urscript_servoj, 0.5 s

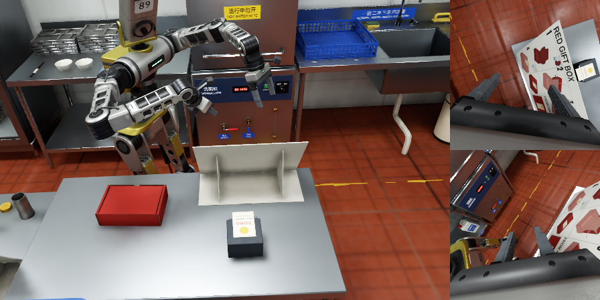R joints 90 59 -79 114 -67 62 -17, 421 -108 1116, 11 66 -74, 94 -31 -14, 40. L joints 111 -3 -103 43 -78 80 41, 614 -9 1158, 34 -3 -94, -8 -100 0, 100. Torso joints 464. Base. Camera 1050 -1167 1867, -38 70 -61, 89 44 -5
servoj([1.5675, 1.0266, -1.3801, 1.9831, -1.1619, 1.0873, -0.2906]) # right
rq_move(163) # right
servoj([1.9334, -0.0528, -1.8052, 0.7549, -1.3649, 1.4017, 0.7158]) # left
rq_move(22) # left
set_torso([0.464])
set_base([0.000, 0.000, 0.0000])

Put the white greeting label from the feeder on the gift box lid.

servoj([1.4879, 1.1717, -1.3201, 1.8098, -1.0343, 1.0131, -0.3069]) # right
set_base([0.000, 0.000, -0.0001])
